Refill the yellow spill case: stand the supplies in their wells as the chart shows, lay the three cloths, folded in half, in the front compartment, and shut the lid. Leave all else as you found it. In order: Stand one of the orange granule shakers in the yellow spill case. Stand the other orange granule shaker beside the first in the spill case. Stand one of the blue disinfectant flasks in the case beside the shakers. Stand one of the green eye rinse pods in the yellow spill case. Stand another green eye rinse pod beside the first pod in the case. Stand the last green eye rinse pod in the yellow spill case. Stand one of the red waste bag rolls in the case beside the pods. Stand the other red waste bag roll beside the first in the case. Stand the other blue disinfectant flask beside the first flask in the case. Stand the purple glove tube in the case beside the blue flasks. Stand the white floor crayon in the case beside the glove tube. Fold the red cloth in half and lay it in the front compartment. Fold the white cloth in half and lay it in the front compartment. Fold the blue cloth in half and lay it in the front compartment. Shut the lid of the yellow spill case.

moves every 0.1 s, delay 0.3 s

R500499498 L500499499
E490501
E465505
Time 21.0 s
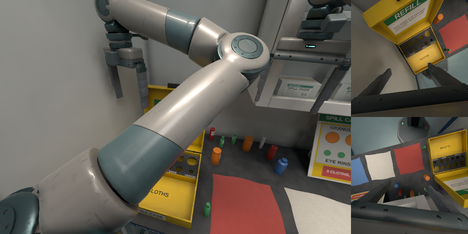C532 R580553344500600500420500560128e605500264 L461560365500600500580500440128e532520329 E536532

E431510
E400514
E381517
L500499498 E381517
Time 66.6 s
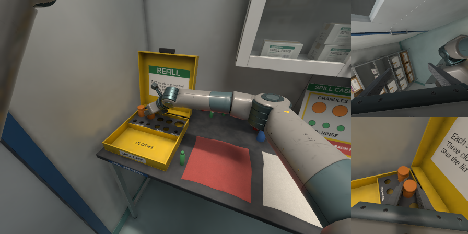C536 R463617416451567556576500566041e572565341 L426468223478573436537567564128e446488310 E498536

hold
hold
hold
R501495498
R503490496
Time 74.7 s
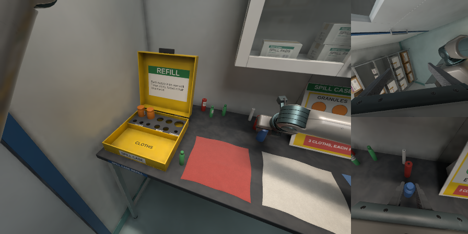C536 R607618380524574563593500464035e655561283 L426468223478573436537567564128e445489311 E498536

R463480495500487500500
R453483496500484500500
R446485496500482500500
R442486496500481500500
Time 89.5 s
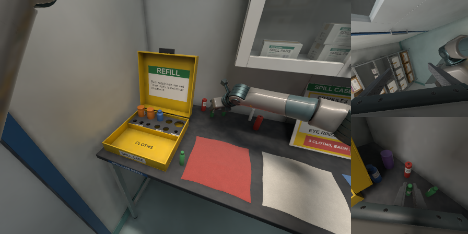C536 R554616424483570569597500524020e627562317 L426468223478573436537567564128e446489311 E498536

R483489446500490500500
R479489448499489500500
R474488452499489500500
R466485458499489500500e501492499
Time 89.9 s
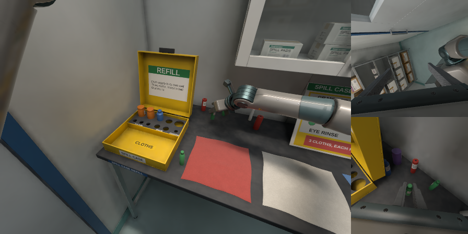C536 R550612410478570568595499532020e633560312 L426467223478573436537567564128e446488310 E498536

R460483463500488500500e494489505
R455482467500488500500
R453482468500488500500
R452482469500488500500
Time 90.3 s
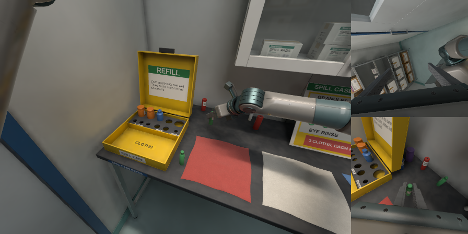C536 R542609395470570565591500542020e635558310 L426468223478573436537567564128e446488311 E498536

R452482471500488500500
R451484477500489500500e478491519
R450487485500490500500e473490522
R448491496500492500500e467493526
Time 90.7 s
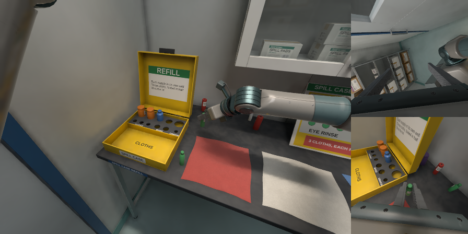C536 R528604386462570560584499554020e631555314 L426468223478573436537567564128e446489311 E498536

R447495505500493500500e462497528
R446497513500494500500e457497529
R446499516500495500500
R446499517500495500500
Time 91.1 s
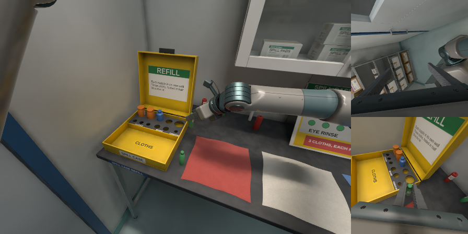C536 R512600382456570556578499562020e622553321 L426468223478573436537567564128e446489311 E498536

R446499517500496501500
R446499517500496501500
R446500518501496501500e451501521
R447500518501495500500
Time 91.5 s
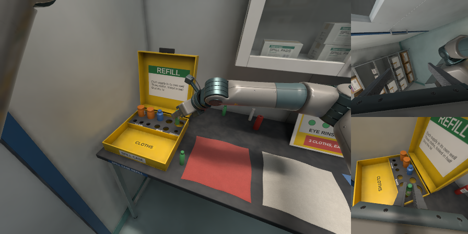C536 R496600387453571553574500567020e607552330 L426467223478573436537567564128e446488310 E498536

R447500518501495500500
R447499518501495500500
R446500518501496500500
R447500518501497500500
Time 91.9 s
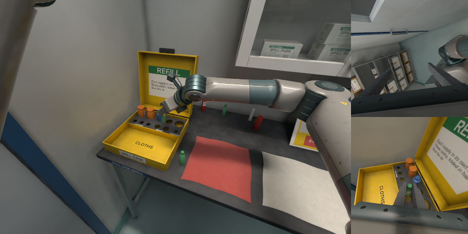C536 R479600393450570550571500570020e592552336 L426468223478573436537567564128e446489311 E498536

R447502518500497500500e446502509
R448503519
R450504519
R457507516
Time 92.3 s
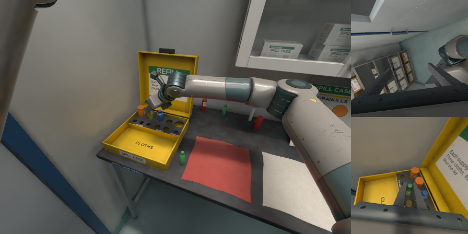C536 R464601398448571548568500573020e580553339 L426468223478573436537567564128e446489311 E498536

R465510513501500501500
R476515509
R486517506
R493517503
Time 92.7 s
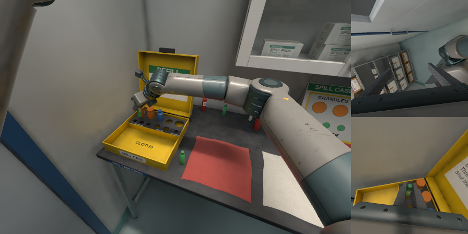C536 R447602405447571547567500575020e560554342 L426467223478574436537567564128e446488310 E498536

R497515500
R499509499
hold
hold
